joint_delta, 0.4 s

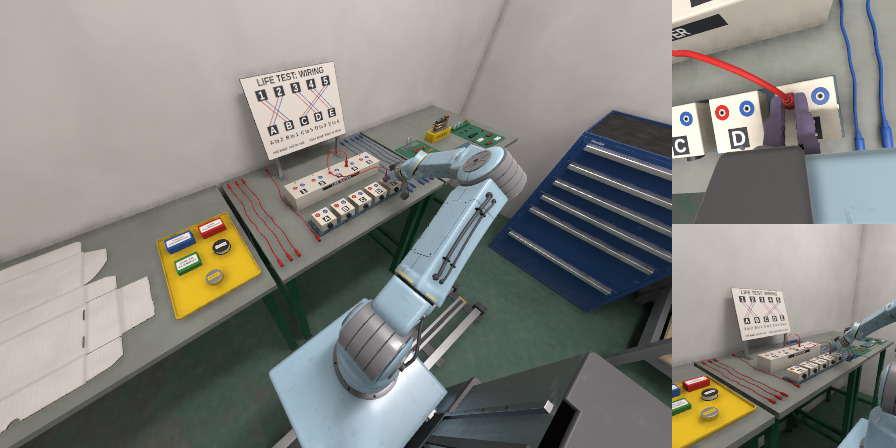R joints 85 59 46 86 -1 25 -75, 504 -504 917, 71 -1 -70, -1 -100 1, 11. Torso joints 510. Base. Camera 3 137 1496, 54 -40 -74, -60 -80 0

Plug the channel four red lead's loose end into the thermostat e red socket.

R498498498498500503501510 B500500500
